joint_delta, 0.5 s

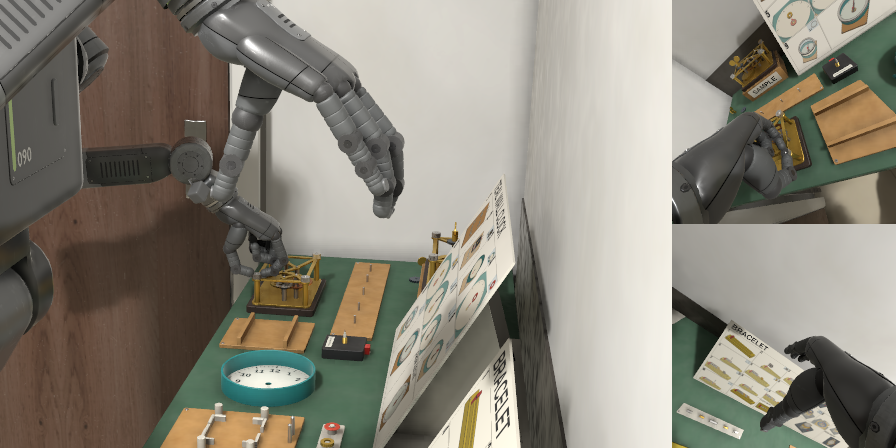R joints 77 69 -37 109 -104 99 -149, 427 -371 435, 0 0 -100, 100 0 0, 96, tips 15 -12 123, 21 106 124, 4 106 125, -13 107 122, -28 104 102. L joints -45 29 42 122 50 -57 -4, 217 488 54, 1 1 -100, -98 -18 -1, 2, tips 21 -34 106, 18 -59 108, 6 -44 67, -10 -40 59, -21 -39 54. Torso joints 387. Base. Camera 540 -1077 621, -12 95 -28, 99 13 2

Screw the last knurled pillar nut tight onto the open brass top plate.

Rt500500500 L452579504440698543274498t499481488i504520486m500500496r499498497l500499497 B500500500
